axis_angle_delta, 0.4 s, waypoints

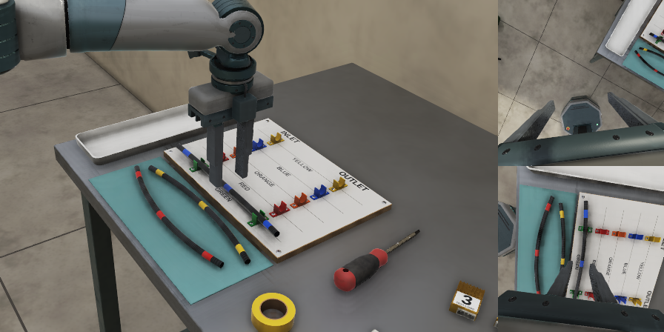R 718 -555 53, 1 0 -100, 80 -61 0, 40. L 616 -84 267, 0 0 -100, 0 -100 0, 128. Camera -42 -796 600, 80 22 -55, 29 -95 5

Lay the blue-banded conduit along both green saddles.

right position: -0.1 -0.1 8.0; rotation: 0.35 0.26 -0.90 0.1; gripper: 8.6
left position: 0.0 0.0 0.0; rotation: -0.70 -0.71 0.01 0.1
